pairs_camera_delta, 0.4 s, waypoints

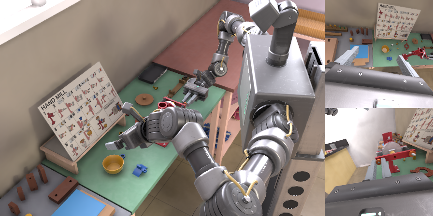R 109 -24 1681, -51 56 -65, -86 -34 39, 15. L -114 83 1115, -55 16 82, 68 -47 56, 110. Base. Camera 1908, 0 -76 -65

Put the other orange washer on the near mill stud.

R: position x=-3 y=+3 z=-3 rotation rx=+0.4 ry=+0.6 rz=-0.1 grip=-8 | L: position x=+1 y=+0 z=+0 | base forward=+0 left=+0 turn_left=+0.0
